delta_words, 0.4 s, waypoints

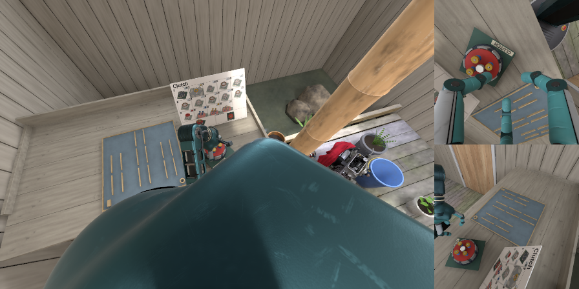R -38 700 329, 0 100 1, -74 0 -68, 60, tips 0 -39 153, 33 19 152, -33 19 152. Base. Head -53 63. Camera 885, 0 89 46, 100 0 0

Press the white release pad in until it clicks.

R up 4 near 10 cw 1 open 1t500500500i500500500m500500499 B500500499 E501500
